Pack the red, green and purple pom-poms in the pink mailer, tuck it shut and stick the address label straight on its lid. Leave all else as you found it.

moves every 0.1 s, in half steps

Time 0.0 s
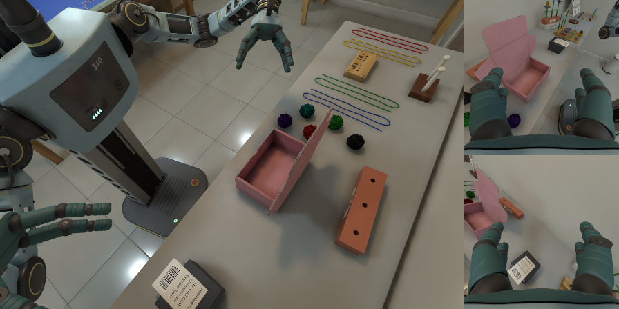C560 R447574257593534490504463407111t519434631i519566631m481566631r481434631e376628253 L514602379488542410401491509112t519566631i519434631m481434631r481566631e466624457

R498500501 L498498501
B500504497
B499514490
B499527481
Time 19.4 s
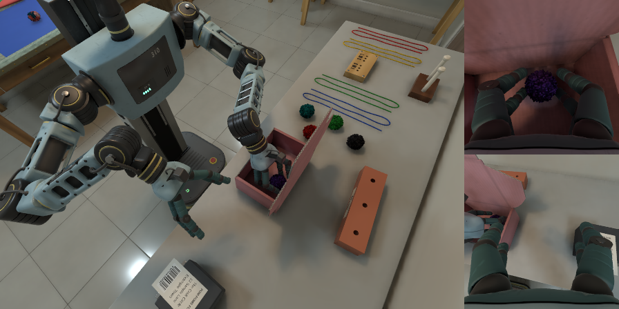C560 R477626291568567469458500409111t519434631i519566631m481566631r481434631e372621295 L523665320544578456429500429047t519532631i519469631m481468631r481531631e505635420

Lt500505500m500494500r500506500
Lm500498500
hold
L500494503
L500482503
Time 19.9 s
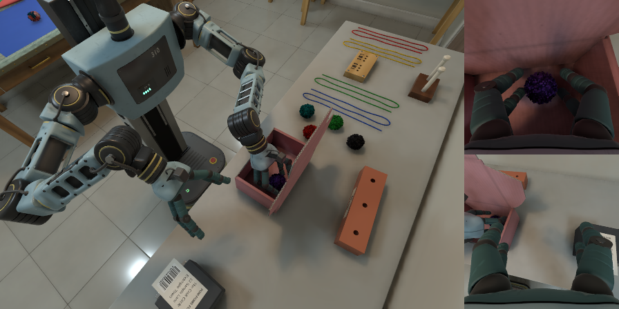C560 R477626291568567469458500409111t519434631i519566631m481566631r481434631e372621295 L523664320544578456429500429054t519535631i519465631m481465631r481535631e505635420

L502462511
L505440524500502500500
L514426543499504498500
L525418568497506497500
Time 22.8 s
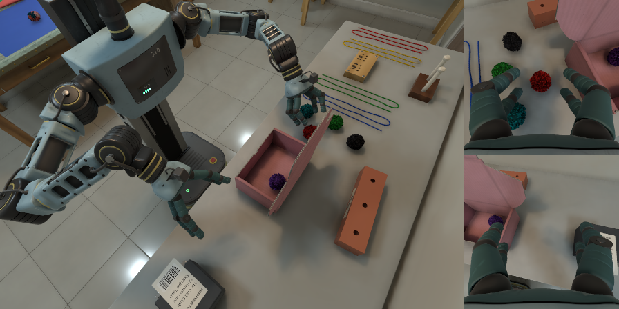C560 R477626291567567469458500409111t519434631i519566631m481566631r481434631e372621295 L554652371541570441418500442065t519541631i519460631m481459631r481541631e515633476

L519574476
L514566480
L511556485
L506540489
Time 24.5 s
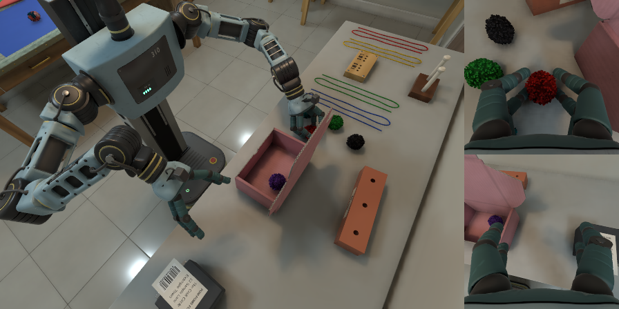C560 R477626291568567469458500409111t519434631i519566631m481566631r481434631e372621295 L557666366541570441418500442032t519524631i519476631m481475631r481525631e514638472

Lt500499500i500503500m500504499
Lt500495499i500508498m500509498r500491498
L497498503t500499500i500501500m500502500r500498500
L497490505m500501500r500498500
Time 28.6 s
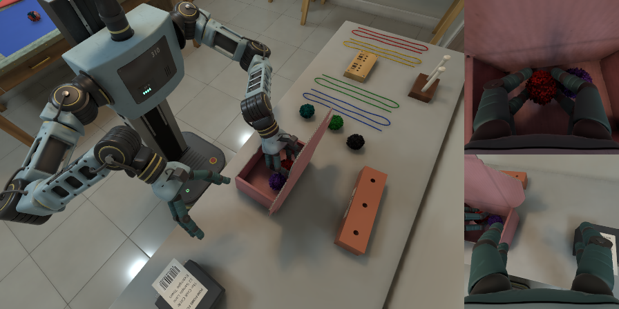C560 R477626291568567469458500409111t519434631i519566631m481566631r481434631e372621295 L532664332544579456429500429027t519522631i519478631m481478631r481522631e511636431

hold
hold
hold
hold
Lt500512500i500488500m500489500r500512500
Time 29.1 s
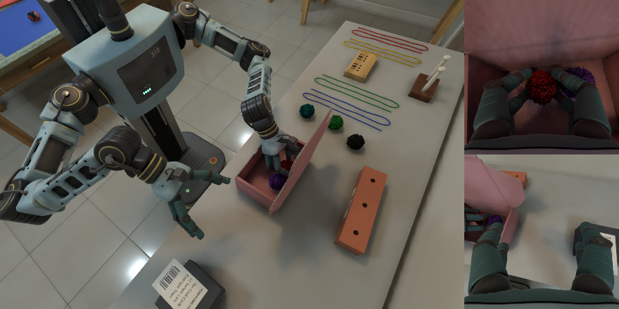C560 R477626291568567469458500409111t519434631i519566631m481566631r481434631e372621295 L532665332544579456429500429028t519522631i519478631m481478631r481522631e511637431

Lt500514500i500487500m500485499r500516499
Lt500511500i500488500m500484499r500516499
Lm500492500r500507500
Lm500498500r500501500
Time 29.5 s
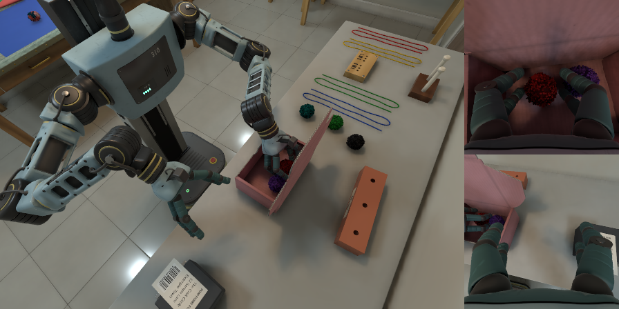C560 R477626291568567469458500409111t519434631i519566631m481566631r481434631e372621295 L532665332544579456429500429053t519535631i519465631m481463631r481537631e511637431

Lm500502500
L498494501m500502500r500498500
L498482501
L500462506
L502438511499498498500
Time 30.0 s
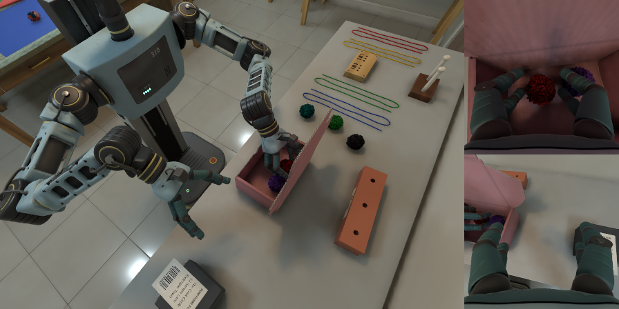C560 R477626291568567469458500409111t519434631i519566631m481566631r481434631e372621295 L532662332544579456429500430053t519535631i519465631m481465631r481536631e511636431

L508416525497496497500
L513406539496496495500
L527408558495494494500
L543424577493494492500
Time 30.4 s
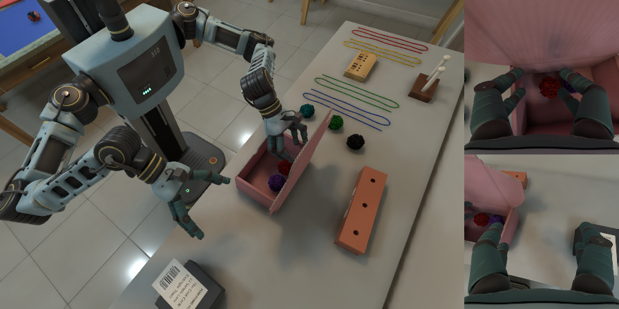C560 R477626291568567469458500409111t519434631i519566631m481566631r481434631e372621295 L535646339547576456431500428054t519535631i519465631m481465631r481536631e514630434

L559446589493492492500e522496574
L569468597492492491500
L577488600493492492500
L581500602492492491500
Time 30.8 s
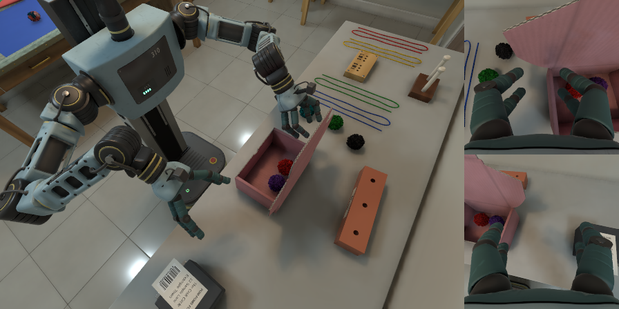C560 R477626291568567469458500409111t519434631i519566631m481566631r481434631e372621295 L547640355553572454434500425054t519535631i519465631m481465631r481536631e518630449

L583508600493492492500
L584512599493492492500
L582512596495492491500
L580512592495492491500
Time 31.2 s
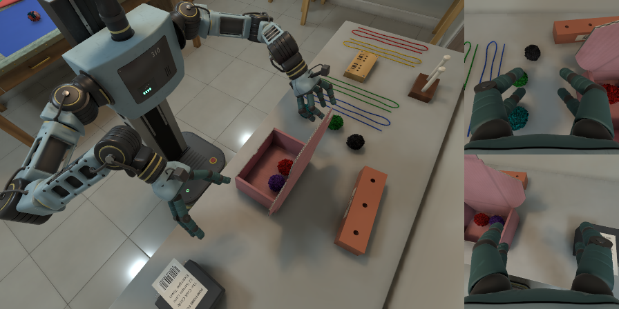C560 R477626291568567469458500409111t519434631i519566631m481566631r481434631e372621295 L562642372558567454438500422054t519535631i519465631m481465631r481536631e518631467

L570510580496494493500
L554506562496496495500
L533502540497498497500
L516502521
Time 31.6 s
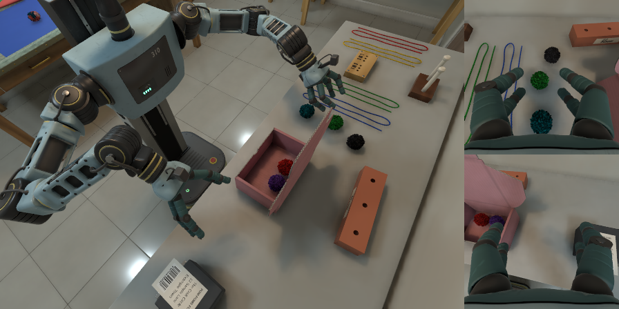C560 R477626291568567469458500409111t519434631i519566631m481566631r481434631e372621295 L571643382561565454439500421054t519535631i519465631m481465631r481536631e515630477

hold
hold
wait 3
L497498500
L496498498
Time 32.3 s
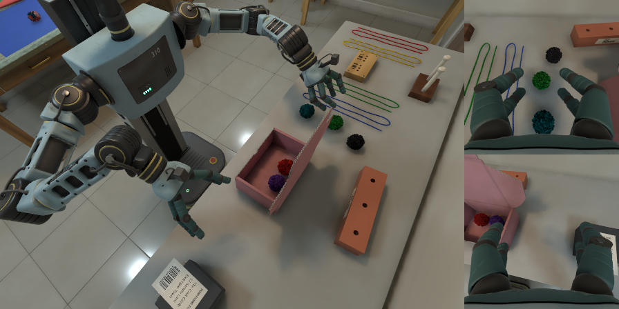C560 R477626291567567469458500409111t519434631i519566631m481566631r481434631e372621295 L572644382561564454440500420054t519535631i519465631m481465631r481536631e515630478

hold
hold
hold
L503508497t500506500i500494500m500494500r500505500
L508522493
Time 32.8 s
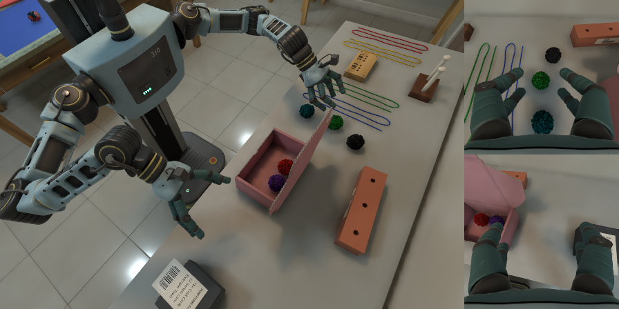C560 R477626291567567469458500409111t519434631i519566631m481566631r481434631e372621295 L571644382561564454440500420054t519535631i519465631m481465631r481536631e515630477

L517544485r500505500
L523562480
L527574479t500501500
L527574479
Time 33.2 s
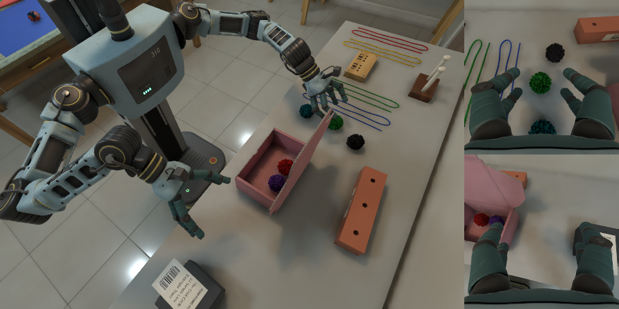C560 R477626291567567469458500409111t519434631i519566631m481566631r481434631e372621295 L575652379561565454440500420065t519540631i519460631m481459631r481540631e515633474

L522568483
L518558487
L512540492
L506526495
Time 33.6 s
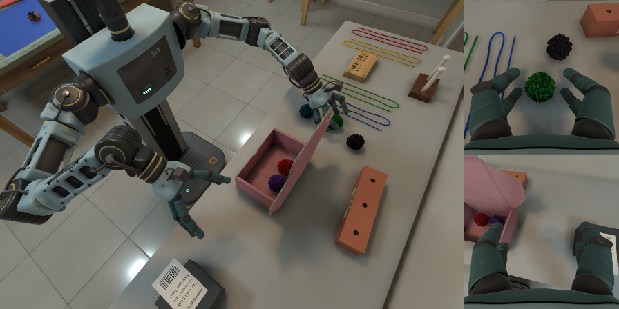C560 R477626291567567469458500409111t519434631i519566631m481566631r481434631e372621295 L579664376561565454440500420065t519541631i519459631m481459631r481541631e515637471

L503512497
L500504500
hold
hold
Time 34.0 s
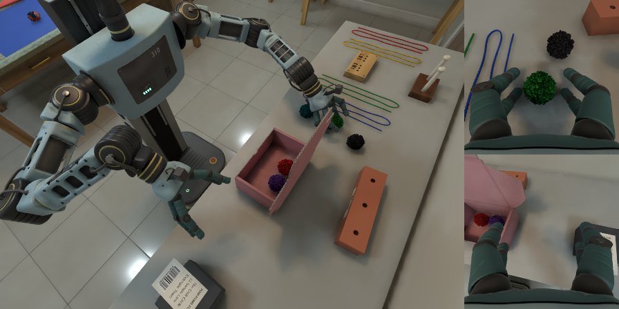C560 R477626291567567469458500409111t519434631i519566631m481566631r481434631e372621295 L579665375561564454439500420065t519541631i519459631m481459631r481541631e515638471

hold
Lt500488500i500512500m500512500r500488500
hold
Lt500488500i500512500m500512500r500488500
Lt500492500i500511500m500512500r500489500
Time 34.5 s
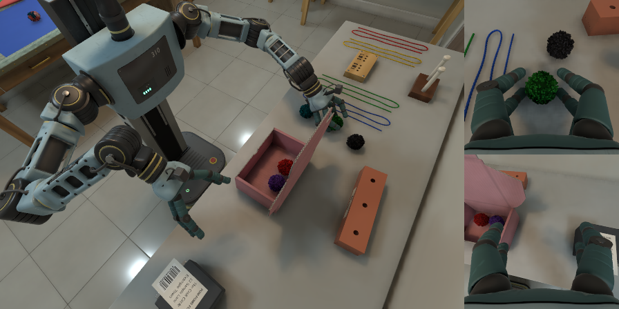C560 R477626291567567469458500409111t519434631i519566631m481566631r481434631e372621295 L579665375561564454440500420044t519529631i519470631m481469631r481531631e515638471

Li500505500m500505500r500495500
Lt500495500i500506500m500505500r500495500
Lt500498499i500503499m500503499
L498500501t500495498i500508498m500509498r500492498
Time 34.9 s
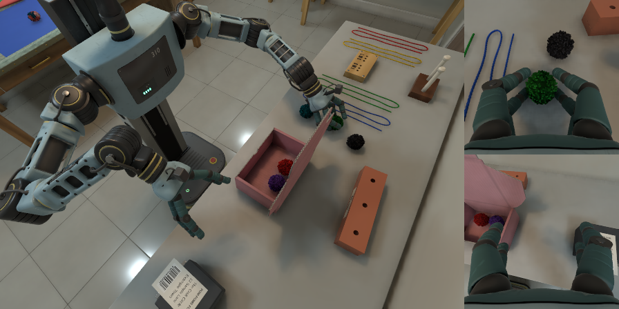C560 R477626291568567469458500409111t519434631i519566631m481566631r481434631e372621295 L579665375561564454440500420031t519523631i519477631m481475631r481525631e515638471

Lt500498499i500503499m500503499r500498499
Lt500495499i500506498m500507498r500493498
L497494503t500502501i500498501m500499501r500501501
L494486505t500499501i500503500m500504500r500496500
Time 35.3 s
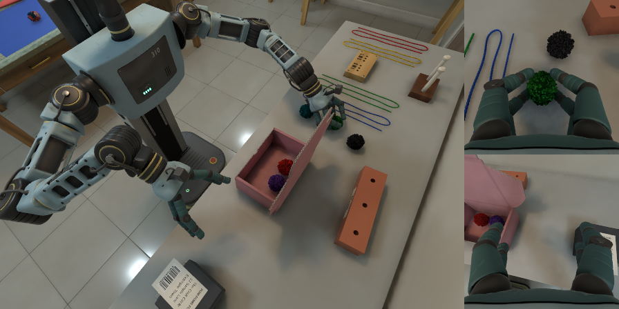C560 R477626291567567469458500409111t519434631i519566631m481566631r481434631e372621295 L579666375561564454440500420022t519520630i519481630m481479630r481522630e515638471

L484470503t500496499i500507498m500509498r500492498
L470456499503500503500t500501500i500497500m500500501r500499500
L451442484505502506500i500495502m500498501r500502501
L431438467509504511500t500504501i500494502m500496501
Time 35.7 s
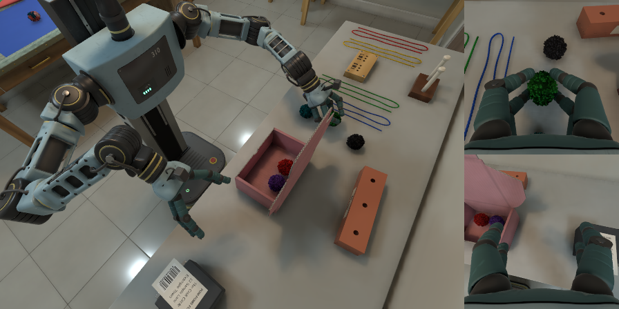C560 R477626291567567469458500409111t519434631i519566631m481566631r481434631e372621295 L575659375560566454439500420024t519520630i519481630m481479631r481521631e515636471

L414436448513506515500m500498500r500502501
L404438436516506518500
L398442430517508520500
L396446424517508520500
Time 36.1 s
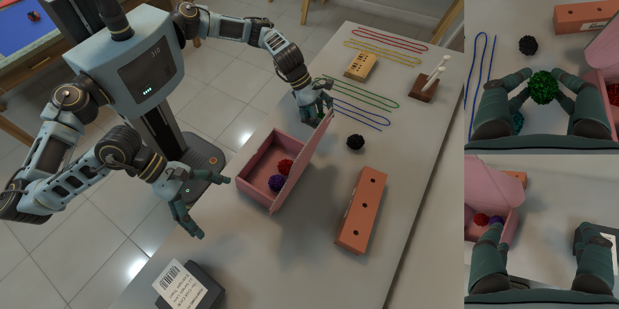C560 R477626291567567469458500409111t519434631i519566631m481566631r481434631e372621295 L562650367553573458437501422028t519522631i519478631m481476632r481524632e518632459

L395454422517508520500r500499499
L396460418517508520500m500502499r500498499
L395470417517508520500
L395480414517506520500
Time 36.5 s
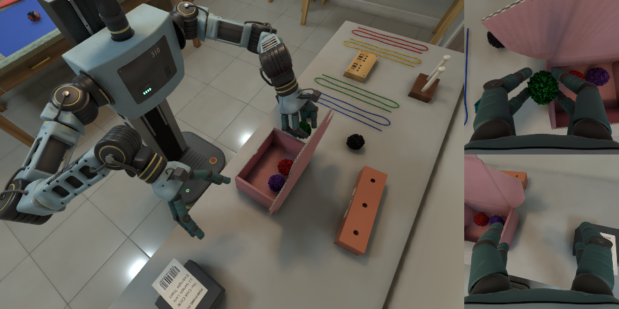C560 R477626291567567469458500409111t519434631i519566631m481566631r481434631e372621295 L542642351541584464433501426028t519522631i519478631m481477631r481523631e517626441

L398492414516506518500m500502499
L402502416516506518500m500502500r500498500e453480392
L415508428512506516500m500502500
L434510446508506512500m500502500r500497499
